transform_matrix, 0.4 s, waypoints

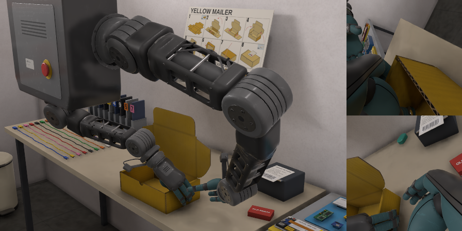R 287 -208 861, -22 90 -37, 93 8 -36, 84, tips 15 -2 124, 21 96 126, 4 96 126, -13 96 122. L 300 -102 787, 49 -5 -87, 10 99 0, 13, tips 17 -34 124, 22 -62 126, 4 -61 125, -12 -61 120. Base. Camera -525 -1048 1440, 62 73 -29, 76 -65 -1
right matrix: 0.293 0.932 -0.216 0.287 0.419 0.078 0.904 -0.208 0.859 -0.355 -0.368 0.861; gripper: 0.084; thumb: 0.015 -0.002 0.124; index: 0.021 0.096 0.126; middle: 0.004 0.096 0.126; ring: -0.013 0.096 0.122
left matrix: -0.863 0.103 0.494 0.300 0.091 0.995 -0.048 -0.102 -0.496 0.004 -0.868 0.787; gripper: 0.013; thumb: 0.017 -0.034 0.124; index: 0.022 -0.062 0.126; middle: 0.004 -0.061 0.125; ring: -0.012 -0.061 0.120
base: 0.000 0.000 0.000

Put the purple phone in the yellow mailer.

right matrix: 0.292 0.932 -0.216 0.287 0.420 0.078 0.904 -0.206 0.859 -0.355 -0.368 0.861; thumb: 0.014 -0.004 0.124; ring: -0.012 0.097 0.122
left matrix: -0.863 0.103 0.494 0.299 0.091 0.995 -0.048 -0.101 -0.496 0.004 -0.868 0.787; gripper: 0.047; thumb: 0.015 -0.016 0.124; index: 0.021 -0.078 0.126; middle: 0.004 -0.077 0.125; ring: -0.013 -0.078 0.121
